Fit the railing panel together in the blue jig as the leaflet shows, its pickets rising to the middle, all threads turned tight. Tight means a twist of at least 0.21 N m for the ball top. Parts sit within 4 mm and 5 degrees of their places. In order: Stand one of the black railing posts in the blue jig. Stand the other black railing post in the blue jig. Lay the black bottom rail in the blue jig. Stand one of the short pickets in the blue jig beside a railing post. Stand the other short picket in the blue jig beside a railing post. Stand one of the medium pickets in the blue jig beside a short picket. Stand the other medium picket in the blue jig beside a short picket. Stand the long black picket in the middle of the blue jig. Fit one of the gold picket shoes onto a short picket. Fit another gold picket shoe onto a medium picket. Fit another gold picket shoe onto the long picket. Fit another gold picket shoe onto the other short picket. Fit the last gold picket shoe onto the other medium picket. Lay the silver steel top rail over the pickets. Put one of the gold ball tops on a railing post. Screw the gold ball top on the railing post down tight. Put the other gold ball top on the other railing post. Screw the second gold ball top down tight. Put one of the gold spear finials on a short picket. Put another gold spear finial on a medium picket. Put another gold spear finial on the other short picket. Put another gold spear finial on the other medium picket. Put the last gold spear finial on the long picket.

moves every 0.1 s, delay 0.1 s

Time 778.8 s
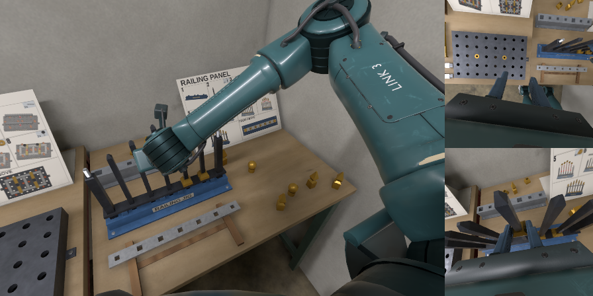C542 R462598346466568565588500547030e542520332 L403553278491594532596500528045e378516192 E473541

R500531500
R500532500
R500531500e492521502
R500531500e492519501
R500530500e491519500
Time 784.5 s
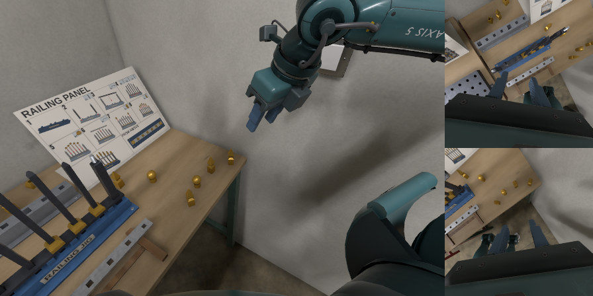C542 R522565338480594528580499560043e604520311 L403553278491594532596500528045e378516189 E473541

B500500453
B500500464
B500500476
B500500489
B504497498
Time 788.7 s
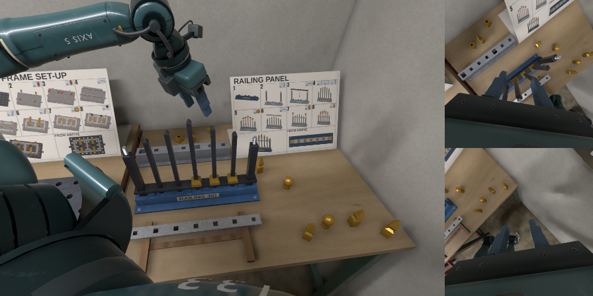C542 R609564264515594530591499459043e624519176 L488570360525593527574500432052e404530319 E535542

L479533537501498499500
L479533537501497499500
L479533538502497499500
L479532538502498499500e502507504
L479532537502498499500
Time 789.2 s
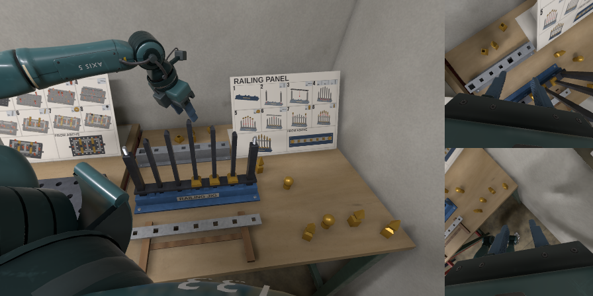C542 R609564264515594531591499459043e624519176 L477588380526592530577499436052e403536318 E535542

L479533537502497499500
L479532538502497499500
L479532538502497499500
L480533537502498499500
L482535536502498499500
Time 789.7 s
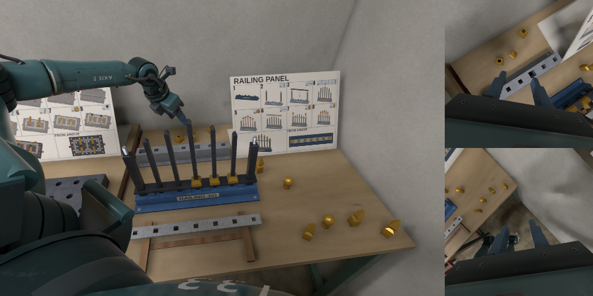C542 R609564264515594531591499459043e624519176 L465606401526590534580500440052e408537323 E535542

L484538532501497498500
L488539525501497498500
L492534516502498499500
L498525508
L500513503
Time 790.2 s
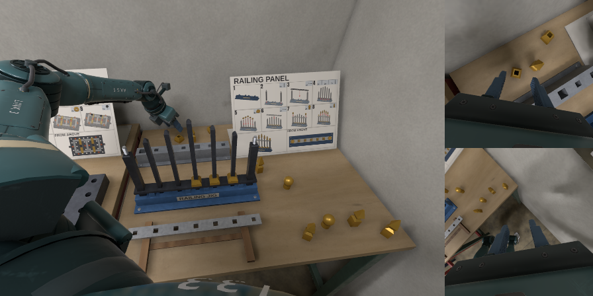C542 R609564264515594530591499459043e624519176 L457626416526589537582499443052e419544331 E535542

hold
L501500500
hold
L501502500
L503509501
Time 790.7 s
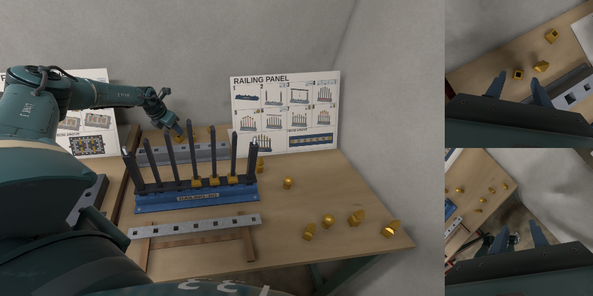C542 R609564264515594530591499459043e624519176 L457629417527589538582499443052e421546332 E535542

L505517502500499499500
L505522504
L504522504
L503520504
L502516504500500500500
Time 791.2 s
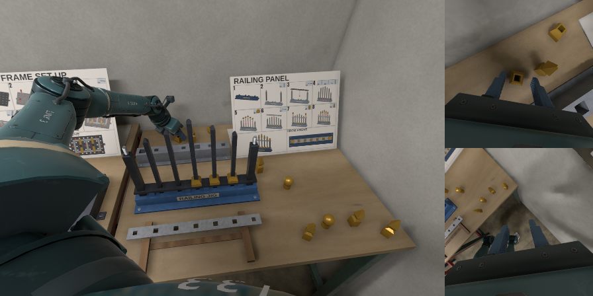C542 R609564264515594530591499459043e624519176 L459639418527589538583498444052e426551334 E535542

L502509502
hold
L500500500
hold
L499500500500500500460
L500500500500500500460
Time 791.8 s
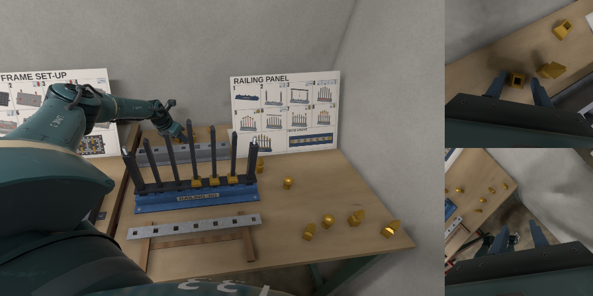C542 R609564264515594530591499459043e624519176 L460642419527589538583498444052e430555335 E535542

L500500500500500500460
L500500500500500500460
L500500500500500500466
hold
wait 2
L500487500
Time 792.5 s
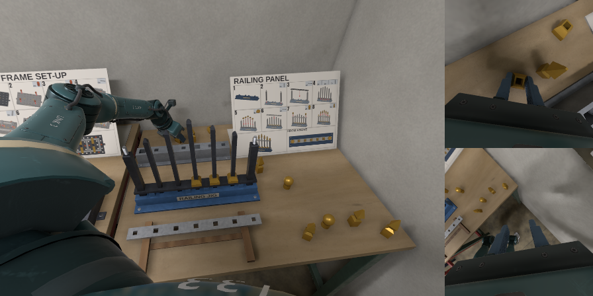C542 R609564264515594530591499459043e624519176 L460642419527589538583499444028e429555335 E535542

L500473500
L499464499
L500462497
L500457492
L501451488
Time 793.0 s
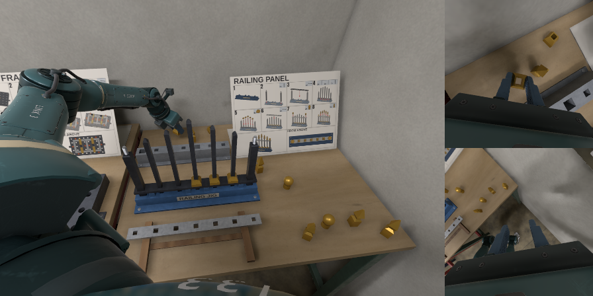C542 R609564264515594530591499459043e624519176 L460628419527588538583499444028e423546333 E535542

L502447486
L502448486
L502448486
L502448486
L502447486
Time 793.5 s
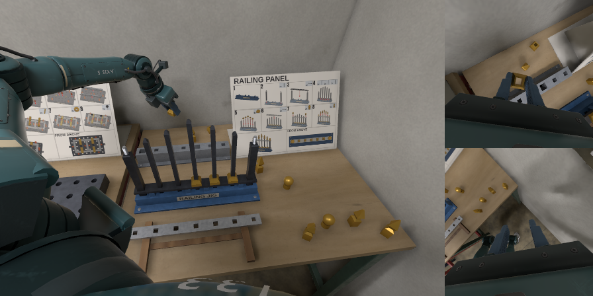C542 R609564264515594530591499459043e624519176 L460601411527588538583499444028e410537325 E535542

L502448485
L504449484
L506451481
L512457474
L518465466
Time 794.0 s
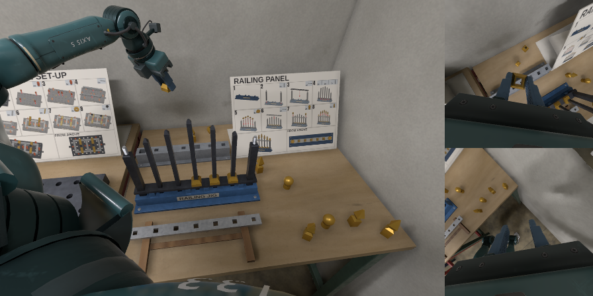C542 R609564264515594530591499459043e624519176 L462573402527589538583499444028e405535320 E535542

L523478460
L527489456
L530496454
L531499454e499497497
L531501454
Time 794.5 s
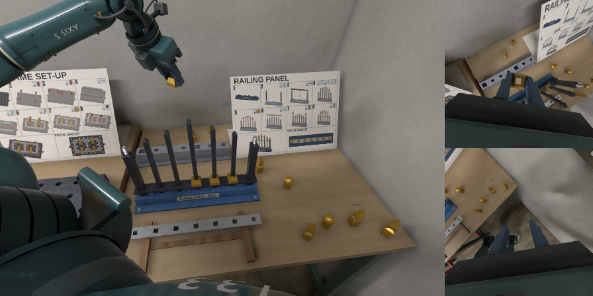C542 R609564264515594530591499459043e624519176 L474562381526589538583500444028e401536317 E535542

L531501454
L530502454
L530501455
L530500456
L528500457e516481511
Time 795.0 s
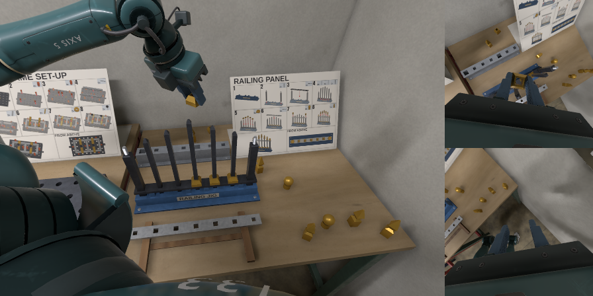C542 R609564264515594530591499459043e624519176 L489563356526589538583500444028e404533319 E535542

L522500466e514482509
L515500476e513487507
L508501488e507494504
Le502498501
L500500500
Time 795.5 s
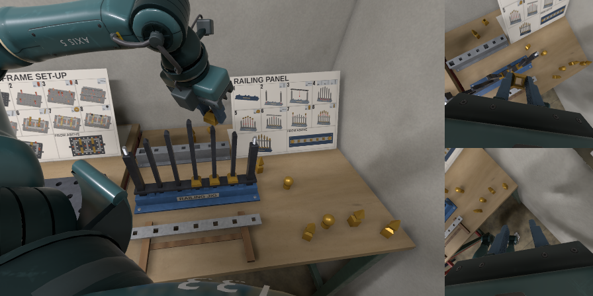C542 R609564264515594530591499459043e624519176 L499563340526589537583500444028e410525323 E535542

hold
B499501500
B493505500
B482513500
B472520500
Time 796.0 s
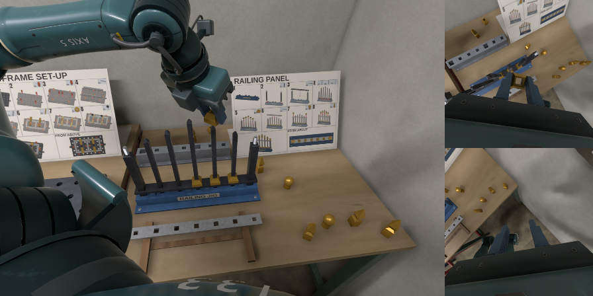C542 R609565264515594530591499459043e623519176 L499563340526589537582499443028e410525323 E535542

B468523500
B473520500
B484512500
L503500501 B495504503
B501499511
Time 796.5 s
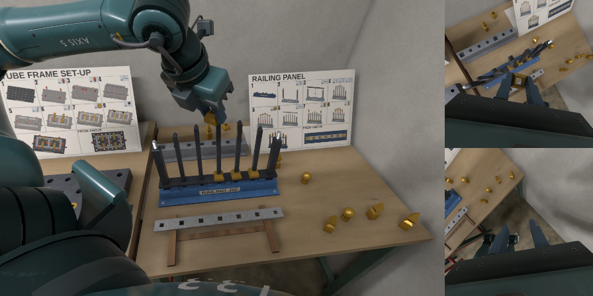C542 R609564264515594531591498459043e624519176 L499563340527589537582499443028e411525323 E535542

B502498522
B501499535
B500500546
B499501556
B500501564
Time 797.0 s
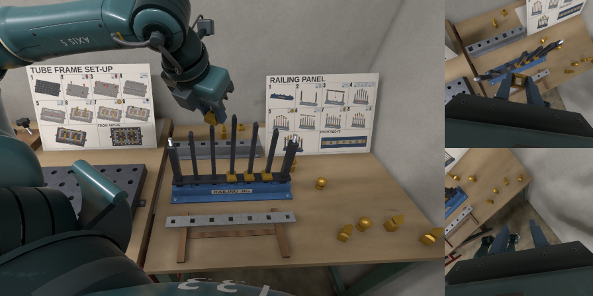C542 R609564264515594530591499459043e624519176 L499563340526589537582499443028e410525323 E535542

B500500571
B500500575
B500500577
B500500578
B500500577
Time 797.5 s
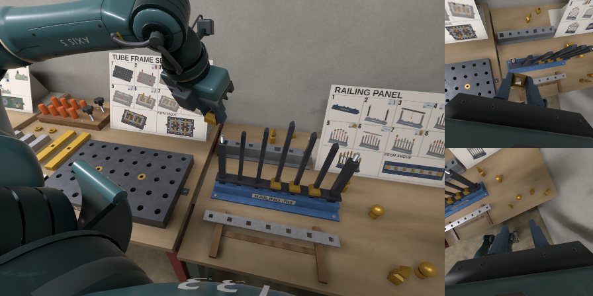C542 R609564264515594530591499459043e624519176 L499563340526589537582499443028e410525323 E535542

B500500573
B500500568
B500500562
B500500553
B500500543
